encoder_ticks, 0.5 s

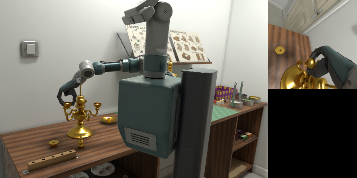R joints 109 50 -108 102 70 -55 29, 619 -168 205, 13 -21 -97, 89 46 2, 37, tips 15 21 124, 24 72 125, 6 74 125, -10 43 56, -22 42 51. Torso joints 679. Base. Camera -235 632 534, 48 -85 -21, -86 -50 5
3283,2619,816,3210,2846,1427,2373,37,15,21,124,24,72,125,6,74,125,-10,43,56,-22,42,51,679,0,0,2048

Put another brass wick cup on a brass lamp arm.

3280,2615,815,3219,2837,1421,2387,23,17,41,119,23,61,123,6,62,122,-10,43,56,-21,41,51,679,0,0,2048
